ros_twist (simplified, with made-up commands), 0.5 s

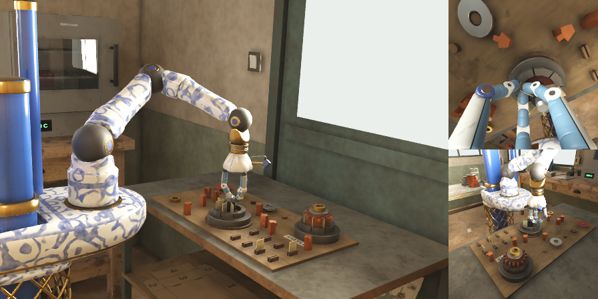R 485 -127 79, 1 1 -100, -93 -36 -1, 5, tips 0 -16 146, 5 4 146, -7 4 145. Base. Camera -487 -1284 583, 60 76 -23, 79 -61 5

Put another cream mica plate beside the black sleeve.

twist: {linear: {x: 0.000, y: 0.000, z: 0.000}, angular: {x: 0.00, y: 0.00, z: 0.00}}
gripper: {position: 0.018}
thumb: {thumb_x: 0.000, thumb_y: 0.000, thumb_z: 0.000}
index: {index_x: 0.049, index_y: 0.017, index_z: 0.014}
middle: {middle_x: -0.048, middle_y: 0.015, middle_z: 0.014}
cmd_vel: {linear: {x: 0.000, y: 0.000}, angular: {z: 0.000}}
